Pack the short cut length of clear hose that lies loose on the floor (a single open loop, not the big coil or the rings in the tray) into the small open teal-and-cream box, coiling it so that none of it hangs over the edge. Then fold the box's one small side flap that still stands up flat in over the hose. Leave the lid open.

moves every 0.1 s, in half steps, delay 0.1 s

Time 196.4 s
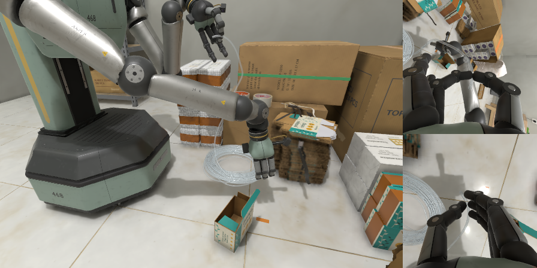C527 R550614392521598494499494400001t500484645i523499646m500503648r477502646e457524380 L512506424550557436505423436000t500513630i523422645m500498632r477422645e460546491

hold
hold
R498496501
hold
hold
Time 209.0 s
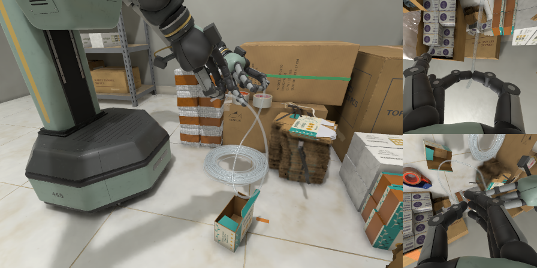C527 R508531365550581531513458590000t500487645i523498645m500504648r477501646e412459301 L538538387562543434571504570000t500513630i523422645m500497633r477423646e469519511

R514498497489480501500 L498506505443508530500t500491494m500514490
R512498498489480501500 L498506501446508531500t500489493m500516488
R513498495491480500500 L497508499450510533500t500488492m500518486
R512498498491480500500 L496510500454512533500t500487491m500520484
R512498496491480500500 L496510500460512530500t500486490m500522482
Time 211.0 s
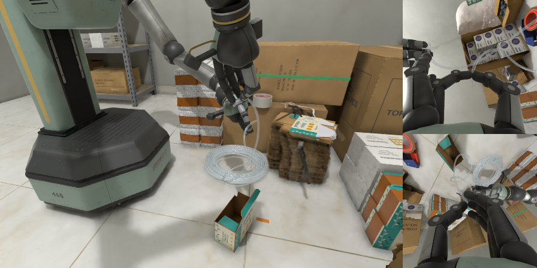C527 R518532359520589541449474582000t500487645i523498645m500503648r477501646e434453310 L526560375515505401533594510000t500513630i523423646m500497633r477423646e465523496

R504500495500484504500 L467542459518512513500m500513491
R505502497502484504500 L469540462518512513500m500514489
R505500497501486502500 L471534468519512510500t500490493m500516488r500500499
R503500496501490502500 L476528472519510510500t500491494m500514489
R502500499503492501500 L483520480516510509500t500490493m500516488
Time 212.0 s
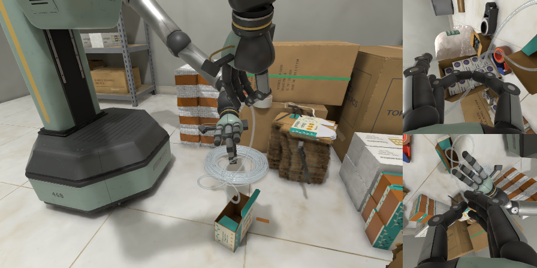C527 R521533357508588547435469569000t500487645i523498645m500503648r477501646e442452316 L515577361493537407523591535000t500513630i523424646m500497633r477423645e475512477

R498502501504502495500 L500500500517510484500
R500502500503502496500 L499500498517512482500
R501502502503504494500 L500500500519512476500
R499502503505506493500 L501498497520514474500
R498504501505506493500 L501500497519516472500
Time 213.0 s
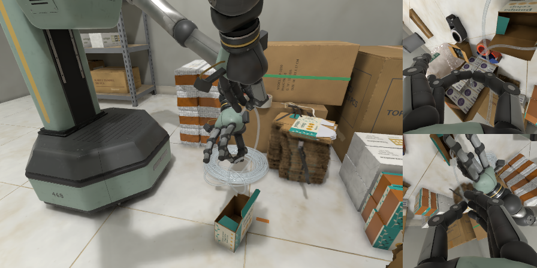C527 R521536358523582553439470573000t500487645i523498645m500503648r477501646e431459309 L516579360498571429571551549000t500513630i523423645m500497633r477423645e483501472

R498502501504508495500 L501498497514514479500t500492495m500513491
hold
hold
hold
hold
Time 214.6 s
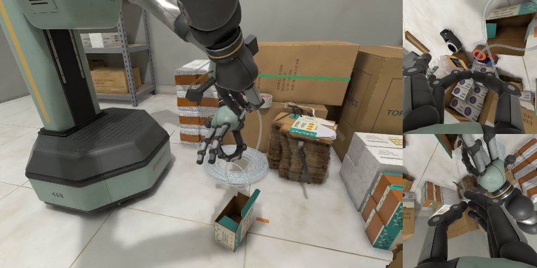C527 R521537357538577552442476578000t500487645i523498645m500503648r477501646e421462304 L512579363492579439576545548000t500513630i523423645m500497633r477423645e484498470

R496500497498504488500 L480496513504500516500
R496500497499504489500 L483496511506498515500
R495500498500504491500 L484496508505498513500
R496498500498504492500 L486496507503498510500
R498496501499502494500 L490498507503498510500
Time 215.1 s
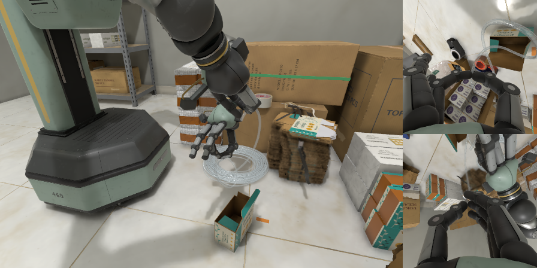C527 R520537356548573549443483581000t500487645i523498645m500503648r477501646e415463302 L507579366482579442568553551000t500513630i523423645m500497633r477423645e484497469

R498498501500502496500 L494498506504496507500
L496496502503496505500
L499496503502494504500
R497496504498500501500 L502492499500492500500
R496496505 L505490497501492497500
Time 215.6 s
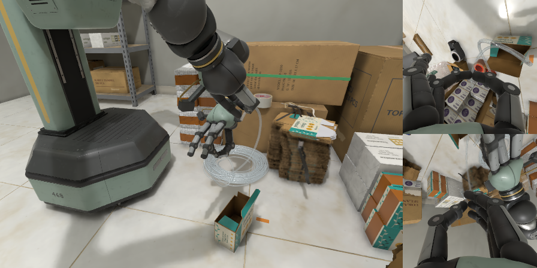C527 R520537356550572548444485581000t500487645i523498645m500503648r477501646e414464302 L506578366480580443563555555000t500513630i523423645m500497633r477423645e484497468

R497494506497498504500 L511488494502492495500
R495494507498498505500 L511486492501490493500
R495492507498498505500 L513484491498490492500
R495492507497498506500 L511484492498492492500
R497492506498498508500 L512486493498492492500
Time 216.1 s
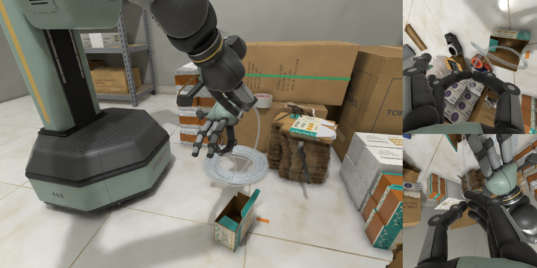C527 R519537357547574547444484581000t500487645i523498645m500503648r477501646e415463302 L509575364489581442561552560000t500513630i523423645m500497633r477423645e484498471

R497494506498498508500 L512490493498492492500
R497496504497498506500 L511494494497496495500
R500496504497498506500 L508496494497500495500
R502498504497498506500 L507498496496502493500
R503500501495496507500 L505500497495506491500
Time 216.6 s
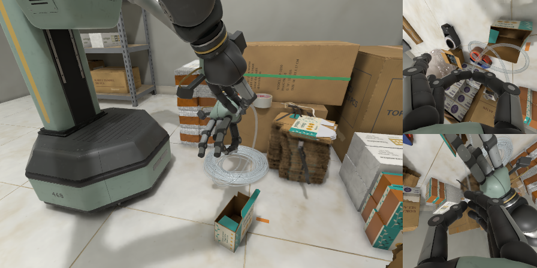C527 R518536358541579546443482580000t500487645i523498645m500503648r477501646e420461304 L513574362497580440562549562000t500513630i523423645m500497633r477423645e484499472

R504500500493496508500 L506504499495508491500
R506500499491494509500 L508506498496512488500
R505502497490494510500e535484515 L506508499495516487500
R506504499488492511500 L504508500494518485500
R508502498487492509500 L505512502496518484500
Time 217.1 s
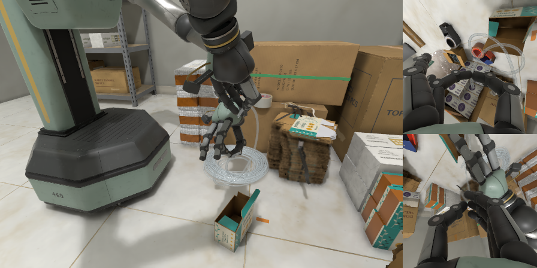C527 R519537358533584543441483579000t500487645i523498645m500503648r477501646e426459306 L514575361498578437571545554000t500513630i523423645m500497633r477423645e484499472

R509502495487492509500 L505514502496520484500
R509504495488492511500 L503514501496522484500
R506502499 L503508501497514490500
hold
hold
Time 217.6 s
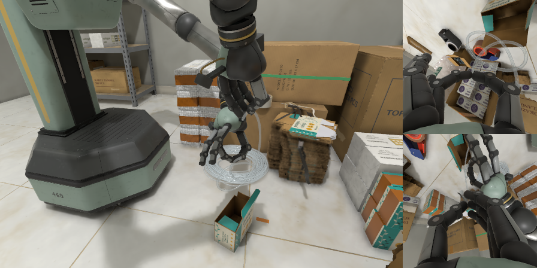C527 R522538356522591536437485576000t500487645i523498645m500503648r477501646e436456311 L516579361497576435585536539000t500513630i523423645m500497633r477423645e484498471

hold
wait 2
R496504502499498503500 L502496504495504496500
R495508503499498507500 L504496507493510490500
R495510503500500509500 L505496509492510489500
R495510503499500507500 L505496509492510489500
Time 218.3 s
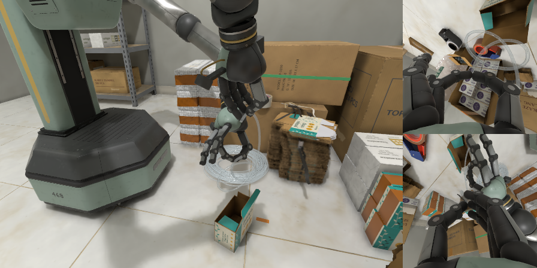C527 R521540357519591536437483576000t500487645i523498645m500503648r477501646e438456313 L516579362498574433588534534000t500513630i523423645m500497633r477423645e485499474

R493510504498500508500 L505496509493510488500
R495510503498500508500 L505494509493510488500
R495510503499500507500 L505494509493510490500
R495510503500498509500 L504496507493510490500
R495510503500498509500 L506496506493510488500
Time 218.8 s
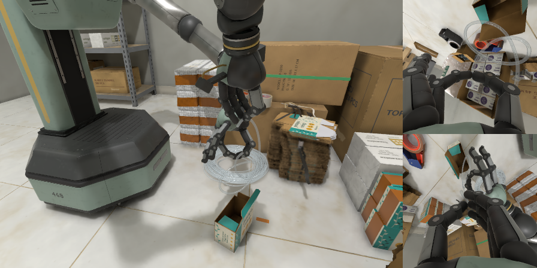C527 R520543357513593535438480576000t500487645i523498645m500503648r477501646e441456315 L518578364498570429593527524000t500513630i523423645m500497633r477423645e486500478

R495510503499500507500 L505496509493510488500
R493510504498500508500 L506496508492508489500
R495508503499500507500 L505498509492508489500
R496504502500500504500
R497502499
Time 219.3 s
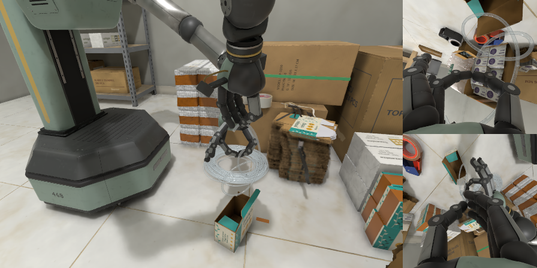C527 R518546358505593535440475576000t500487645i523498645m500503648r477501646e445457318 L520578366500565424598517514000t500513630i523423645m500497633r477423645e486501483

hold
hold
hold
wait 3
R498506501e505508504 L500506500e502504495
R498522501e505524504 L500522500e502520495
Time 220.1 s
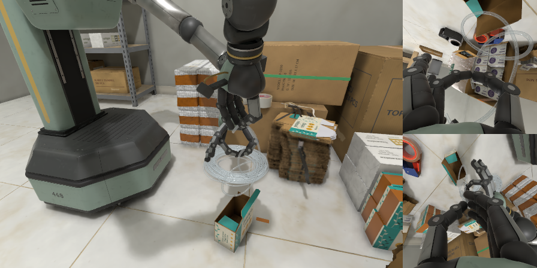C527 R518547357504594535440474576000t500487645i523498645m500503648r477501646e445458319 L519578365500565424598517514000t500513630i523423645m500497633r477423645e487501482

R498540501e505540504 L498538501e500536496
R499550503e505548504 L498550501e496544493
R501548502e505548504 L498548501e496546493
R500542500e505546504 L499544503e497544495
R500536500e504542503 L501536502e499540498
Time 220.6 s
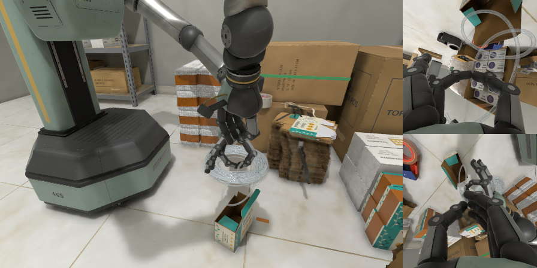C527 R518559357504594535440474576000t500487645i523498645m500503648r477501646e446469319 L519590365500565424598517514000t500513630i523423645m500497633r477423645e486512481

R498532501e504538503 L501532502e502538499
R498524501e503534501 L499524503e505536504
Le504518503
hold
hold
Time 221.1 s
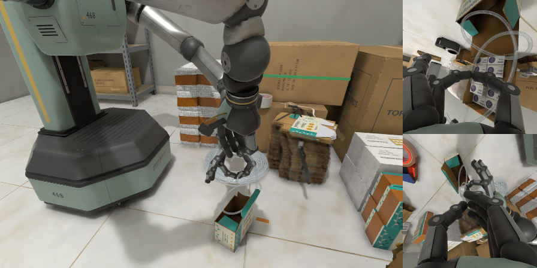C527 R518565357504594535440474576000t500487645i523498645m500503648r477501646e445475318 L519596366500565424598517514000t500513630i523423645m500497633r477423645e487519483

hold
hold
hold
hold
R504504495504484495500 L501502502503504489500
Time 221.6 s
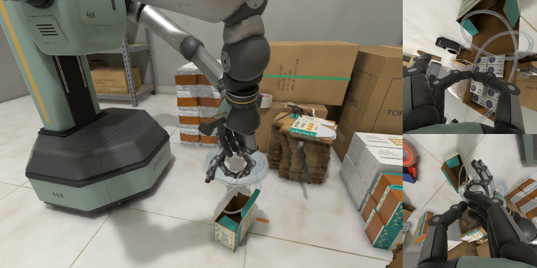C527 R518565357504594535440474576000t500487645i523498645m500503648r477501646e445475319 L519596366500565424598517514000t500513630i523423645m500497633r477423645e487519483

R508512489509468491500 L499506503505508479500
R509514486510466488500 L500508504502508478500
R509512486510466488500 L500508504502506483500
R506512486510470488500 L500510504501504486500
R503514485510474488500 L499508503499502489500
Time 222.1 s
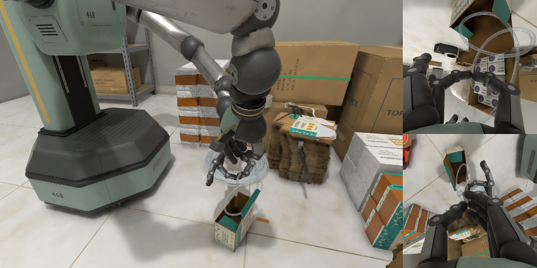C527 R520569354502590543419476554000t500487645i523498645m500503648r477501646e449477322 L520598366505566425600501508000t500513630i523423645m500497633r477423645e487519484

R500512487510478490500 L497510504498500492500
R500510487510482493500 L496510505498500492500
R498512488509488495500 L496510505496500493500
R495512491510492497500 L496510502495498496500
R493512490508498498500 L496512500494496501500
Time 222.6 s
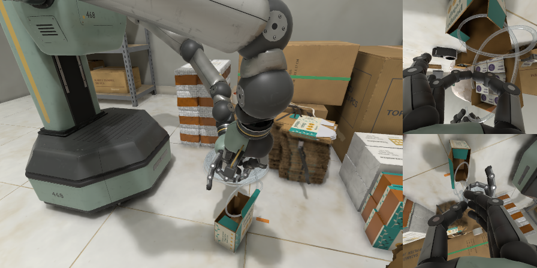C527 R520572351500585552410477537000t500487645i523498645m500503648r477501646e451479324 L519602367510564424599494508000t500513630i523423645m500497633r477423645e485522486

R491510487509500500500 L494512501493494504500
R488508486509500500500 L491510500490490510500
R484510486508502498500 L490510498486486516500
R480510483508504498500 L487514498485484524500
R479510482510504497500 L486512494484480529500
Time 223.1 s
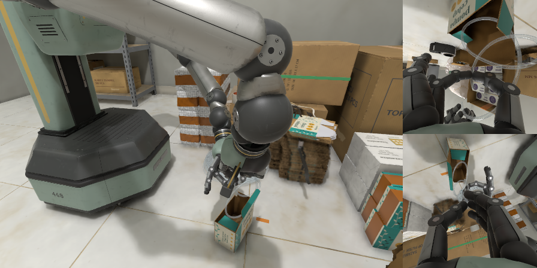C527 R517576347501581559410476536000t500487645i523498645m500503648r477501646e448483322 L517605367511558419598505517000t500513630i523423645m500497633r477423645e480528486

R477508483510506497500 L483512493480478535500
R472510481511508499500 L483512493479476541500t500491494m500514489
R472508481511510499500 L481512494478476548500t500490493m500516487
R469508480509512500500 L480512492476476553500t500488492m500518486
R466508479510514502500 L479514491475476559500t500487491m500520484
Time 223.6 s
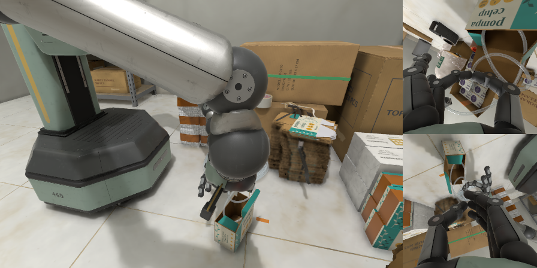C527 R511579342507575566412474540000t500487645i523498645m500503648r477501646e439486316 L513609364509547412583546532000t500513630i523423645m500497633r477423645e471536484

R467508481510514502500 L480514492475478556500t500486490m500522482
R481502490507510501500 L486508496485486535500t500484489m500523480
R494498497
Lt500486490m500521482r500500501
L500498500500500500500t500490493i500501501m500516488r500501501
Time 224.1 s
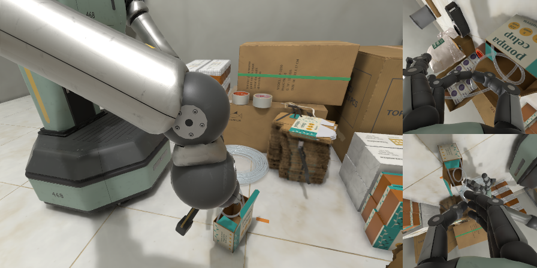C527 R505580338512571569416470545000t500487645i523498645m500503648r477501646e433488312 L509611363507536407558574534000t500513630i523423645m500497633r477423645e467538480

Lt500492495m500513491
hold
hold
R495520503494496494500 L499500507510510485500m500513490r500499500
R490542503490494490500 L500502513521518471500i500499500
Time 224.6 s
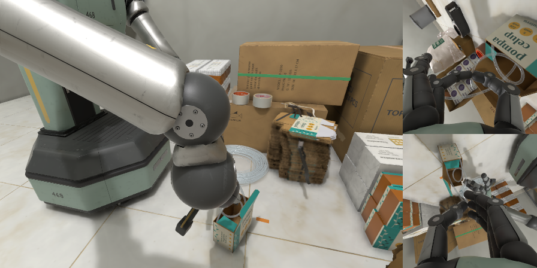C527 R505582338512572568415472545000t500487645i523498645m500503648r477501646e433489312 L509611363506539408562571534000t500513630i523423646m500497633r477423646e468538480

R489550501489492488500 L501502515523520470500t500491494m500514489
R493546499489492488500 L499504512522522473500
R494544501487494489500 L502504512519522472500m500513490
R494542501487494489500 L502504512515518474500
R496538500488494490500 L501504511513516477500i500500499
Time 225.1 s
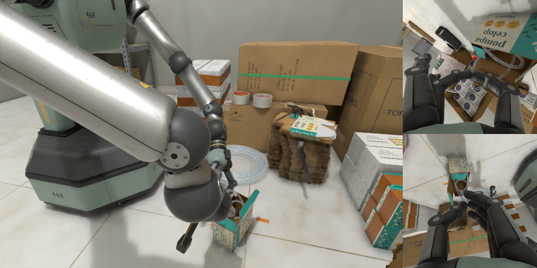C527 R503595338516577561410486541000t500487645i523498645m500503648r477501646e430494312 L510613367502554416584544531000t500513630i523422646m500497633r477422645e474533483

R497536499489494492500 L503506510511514478500
R500532500491494491500 L506506511508512480500
R500530500492494493500 L503506510506510481500
R501528497491496496500 L504506507506508481500
R504524495491496496500 L504506507505506484500
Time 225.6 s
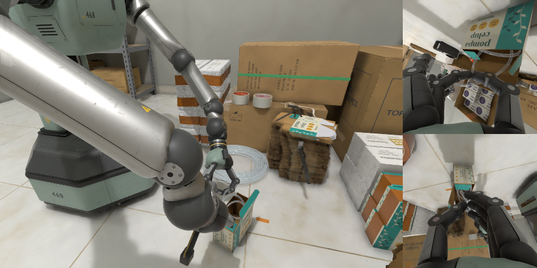C527 R503605338518581556407495537000t500487645i523498645m500503648r477501646e431498314 L511616369505560420594525524000t500513630i523422645m500497633r477422645e476531484

R504524498491494496500 L505506509504506486500
R504524498491494496500 L504506507504506486500
R502524499491496496500 L505504504502506487500
R501524502489496497500 L502504504501508488500
R502524504487494498500 L501504502502506490500
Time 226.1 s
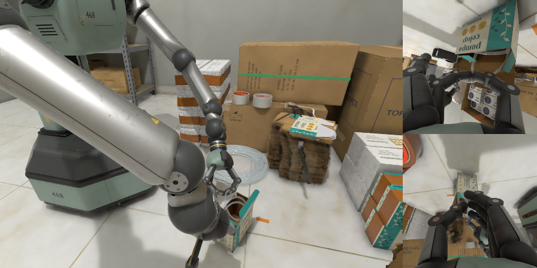C527 R504612337518585549405501532000t500487645i523499645m500503648r477501646e434501317 L512618371507562422598512518000t500513630i523422645m500497633r477422645e477531484

R503524505488494499500 L500502500502506490500
R501524506487494500500 L500502500500506491500
R501524511487492500500 L501502502500506491500
R502524512486492503500 L501500502501506493500
R502524512487492505500 L500498500499504494500
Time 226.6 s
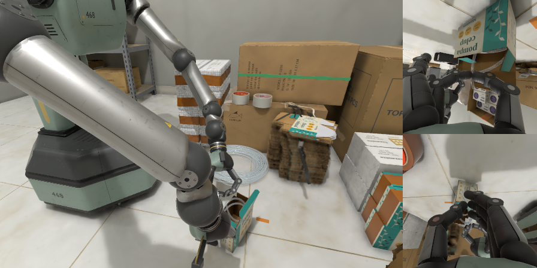C527 R505619339515590541403504526000t500487645i523499645m500503648r477501646e437502320 L512619371508562422599504513000t500513630i523422645m500497633r477422645e477531483

R501512506490496503500 L500498500
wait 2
Lt500492495
hold
R501498502 L498500501501502497500
R503498505501496497500 L500502504504506486500
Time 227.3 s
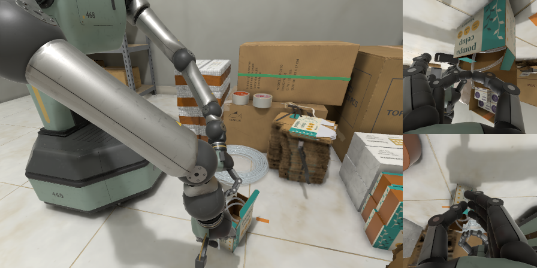C527 R505622340512592536403503523000t500487645i523499645m500503648r477501646e440504323 L512619371508561421599502512000t500513630i523422645m500497633r477422645e477530483

R505498509500494496500 L504502507507510474500
R505498509500496496500 L504502507507512471500
R505498509500496496500 L503502505507512474500
R504498507499496494500 L503500505506510477500
R503498505499496494500 L503498505505508479500
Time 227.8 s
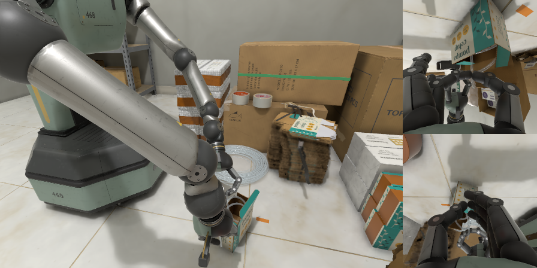C527 R506622341514592537402506520000t500487645i523499645m500503648r477501646e440504323 L513620372514563424598482503000t500513630i523422645m500497633r477422645e478530484

R502498504499498494500 L502498504503506485500
R502498504501498493500 L501498502502504490500
R501498502501498493500 L502498504501504493500t500496496i500493497m500506493r500494497
R501498502502500490500 L499498503499502494500t500503498i500484492m500493497r500483490
R499498503502500490500 L499496503t500508499i500480488m500484498r500483490
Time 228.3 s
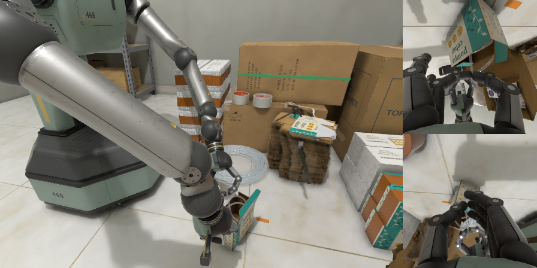C527 R507622342519591537402514517000t500487645i523499645m500503648r477501646e437504321 L514620373518563424595469497000t500513630i523419643m500496632r477420644e479529486

R500498500502500490500 L499494503499500498500t500510500i500483488m500483499r500487491
R502500499502498490500 L503492501496500497500t500508500i500489491m500487500r500488491
R499502503500498491500 L500494500t500504500m500495500
R498502501500498491500 L498494501499500498500
R500500500500498491500 L498492501
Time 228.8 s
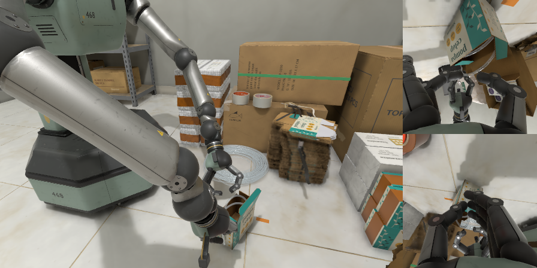C527 R507623343527588539404522516000t500487645i523499645m500503648r477501646e433505318 L514619373519561423594467497024t500521629i523399630m500480630r477398630e479530487

R500500500501496493500 L497494504501498497500
R500500500499496494500 L498494505
R500500500499496494500 L498492505497500499500
R498500501499496494500 L499492507
R498498501497496495500 L498492508497498499500
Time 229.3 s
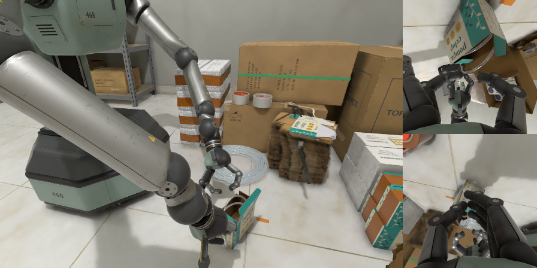C527 R508623343531587539405528513000t500487645i523499645m500503648r477501646e431506318 L514618375521561423594465498024t500522629i523398629m500480630r477398629e479529490

R498498501496496493500 L496490509497498499500
R498498501494494494500 L495490512496498500500
R496498502495494496500 L494488514496498500500
R499496503495494496500 L494488514496498500500
R498498501495496496500 L495488516496498500500
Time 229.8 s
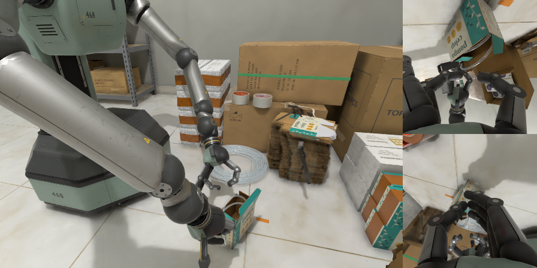C527 R507623343533586538406533507000t500487645i523499645m500503648r477501646e430506317 L513616377522559422594465500024t500522629i523398629m500480630r477398629e479530494

R500498500496498497500 L496492509
L498498505
hold
hold
R499496503499498498500 L505484509499494512500
R499496503497498499500 L514470518502488526500
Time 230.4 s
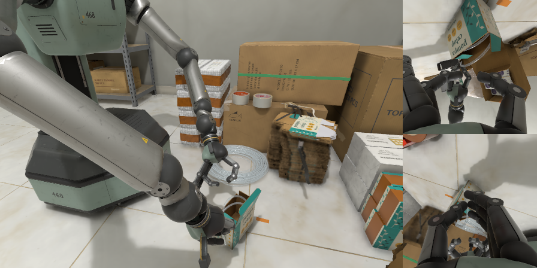C527 R507623343534587537406535505000t500487645i523499645m500503648r477501646e429505316 L512614379522558421594467502024t500522629i523398629m500480630r477398629e480530499

R499496503496498500500 L519466519503484532500
R499496503496498500500 L518468517503482532500
R498496505493496499500 L516470517503482532500e519478510
R497496506493496499500 L517470516502482533500
R497496506490496498500 L519474515503478535500
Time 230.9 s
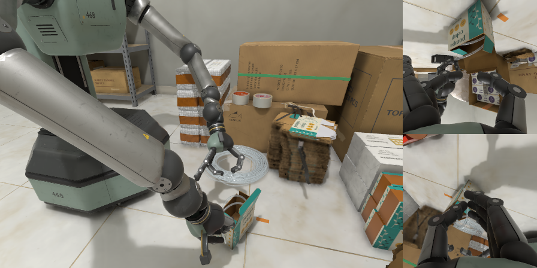C527 R507623344533588533406535500000t500487645i523499645m500503648r477501646e430504316 L517606384517566426598495518024t500522629i523398629m500480630r477398629e485524503

R499494507488494499500 L521476514504476537500
R500494509487492500500 L520478512504476537500
R499494514484490499500 L520482512504474537500
R497492520476486501500e528484510 L522486511503470539500
R496490527466480504500 L524486512504468541500
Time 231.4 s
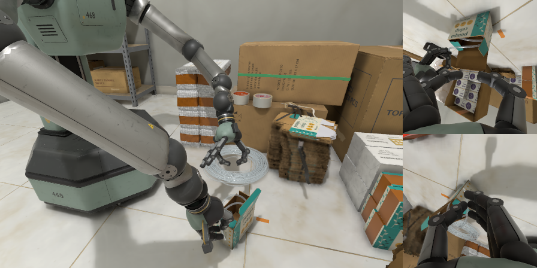C527 R506622346532592524407535489000t500487645i523499645m500503648r477501646e433501316 L522601388509572432587527541024t500522629i523398629m500480630r477398629e487522502

R495488534456474507500t500504499 L528486510505464543500
R494488535454472511500t500503499 L527488508505462543500
R496484536452472512500 L526488507505462543500
R495484534455474513500t500504498i500499500r500499500 L524490503505462540500
R496486527461478512500t500505498m500495497 L522492502506462537500
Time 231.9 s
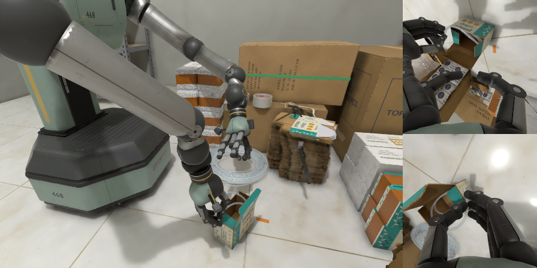C527 R505620355521597492412516456000t500487645i523498645m500503648r477501646e449497328 L530598390502577437551554567024t500522629i523398629m500480630r477398629e488520494

R497486520468486508500i500498500m500494497r500498500 L517496502504464534500
R493486513477494503500i500499500r500499500 L513496500505464531500
R493486508481496499500 L510498497507464530500
R494484506485498497500t500502499i500501500m500495498r500501500 L507500496507466530500
R496482505488498495500 L508502498507464530500
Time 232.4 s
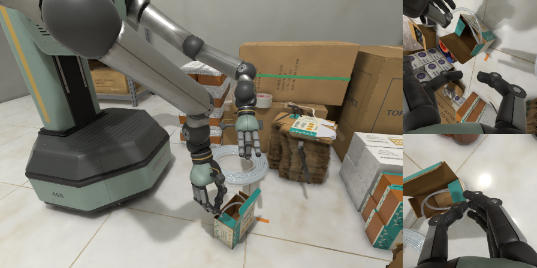C527 R503616358520594470416500445000t500488644i523497646m500503648r477500646e456497337 L534598390498581441506559581024t500522629i523398629m500480630r477398629e488518485

R496480500490498494500 L508500498506466528500
R493482499490500494500 L506500499507468526500
R494484501492500493500m500496498 L504502500505472522500
R494488501493498495500 L503502501504478516500
R497494499496500497500 L500500500503486510500
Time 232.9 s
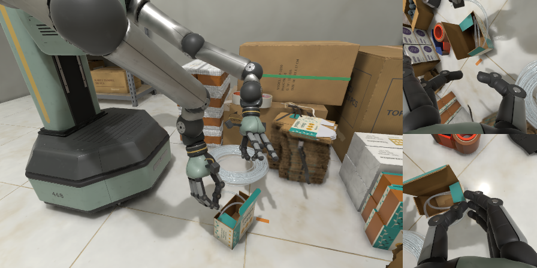C527 R502612358525589463417500444000t500488644i523498646m500502648r477501646e457496338 L536599390495583445468551580024t500522629i523398629m500480630r477398629e488515477

R500498500499500498500 L499496498501492506500
R506504499501500497500 L500498500
R511510499501502497500 L501498502501496502500
R516516501503502496500
R521516500 L498498501500498500500
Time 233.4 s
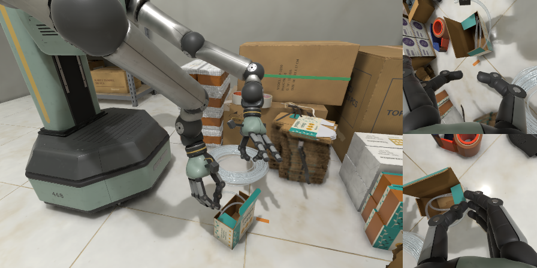C527 R504613358527589462417502445000t500488644i523498646m500502648r477501646e457497338 L536599390494584445460548578024t500522629i523398629m500480630r477398629e488514476

R523516501503502496500
R523514501
R522512502500500496500
R519508506498496496500
R517504507492490498500
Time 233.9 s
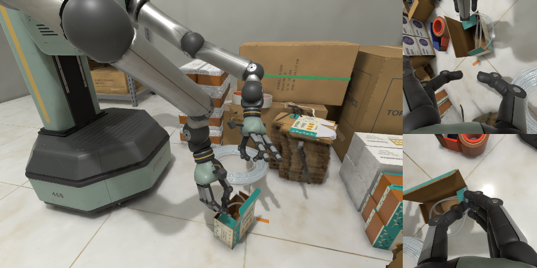C527 R510618358529588463416505445000t500488644i523498646m500502648r477501646e458500342 L536599390495584445460548578024t500522629i523398629m500480630r477398629e488515476

R518502509486486499500
R520504512477480499500
R521504514469474501500
R520502517462470504500e513534568
R520502517458468506500e508542575
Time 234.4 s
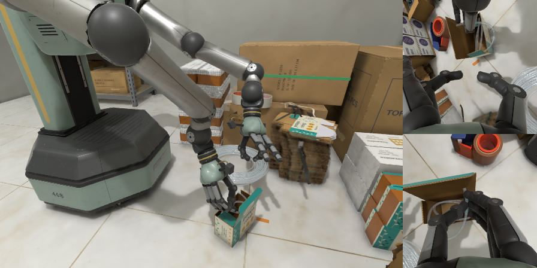C527 R516619361537580452428492431000t500488644i523498646m500502648r477501646e463505355 L536599390495584445460548578024t500522629i523398629m500480630r477398629e488515476

R519504519453466509500t500503499m500495498e501550583
R520500521451470510500t500504499i500499500r500499500e494552582
R509500513467482506500
R503498505t500505498m500494497r500498499
Rr500499499
